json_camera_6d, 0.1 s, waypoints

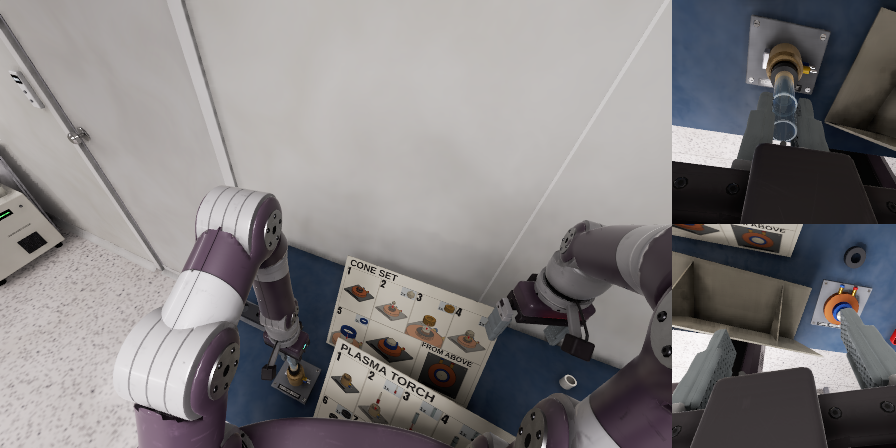R 332 194 532, 0 72 69, 100 6 -6, 94. L -113 333 750, 0 71 70, 90 30 -31, 20. Base. Camera 916, 0 -72 -70
{"right": {"position": [0.332, 0.194, 0.532], "rotation": [0.082, -0.692, 0.717, 0.997, 0.057, -0.059], "gripper": 0.094}, "left": {"position": [-0.113, 0.333, 0.750], "rotation": [0.426, -0.636, 0.644, 0.905, 0.297, -0.305], "gripper": 0.020}, "base": [0.000, 0.000, 0.000]}

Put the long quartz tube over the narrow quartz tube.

{"right": {"position": [0.331, 0.195, 0.531], "rotation": [0.082, -0.693, 0.716, 0.997, 0.056, -0.059], "gripper": 0.094}, "left": {"position": [-0.113, 0.336, 0.752], "rotation": [0.429, -0.636, 0.642, 0.903, 0.299, -0.307], "gripper": 0.000}, "base": [0.001, 0.000, 0.000]}
